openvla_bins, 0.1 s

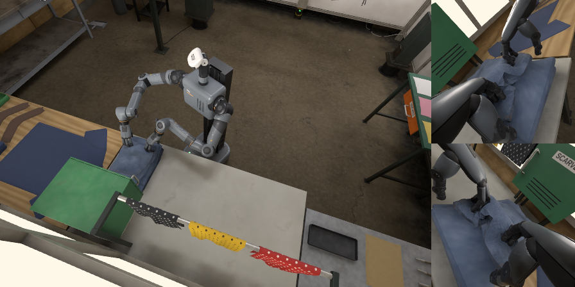R -622 -26 1577, -5 52 85, 11 85 -52, 66, tips 16 11 124, 28 93 123, 6 93 122, -16 82 121. L -453 12 1569, -5 51 86, 78 -52 35, 63, tips 17 -11 123, 27 -88 123, 6 -94 122, -16 -81 121. Base. Camera 2290, 5 -51 -86

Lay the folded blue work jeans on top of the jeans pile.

128 127 126 128 129 130 184 128 128 128 128 126 129 128 127 129 128 128 128 128 127 126 128 126 124 169 128 128 128 128 129 129 128 129 129 128 128 128 128 128 128
